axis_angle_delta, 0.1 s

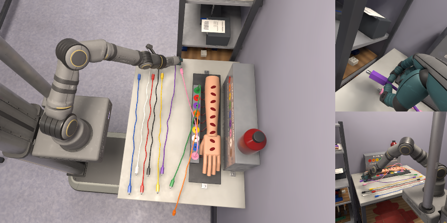R 464 408 884, 16 35 -92, 97 10 20, 0, tips 15 30 90, 17 45 92, 5 37 56. Base. Camera 483 -229 1901, -4 35 -94, 100 8 -1

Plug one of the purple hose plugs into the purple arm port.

position: 1.8 -4.1 5.5; rotation: -0.67 -0.39 0.63 25.2; thumb: 0.0 0.4 -0.2; index: 0.0 -0.5 -0.2; middle: 0.0 0.0 -0.1
base: 0.0 0.0 0.0
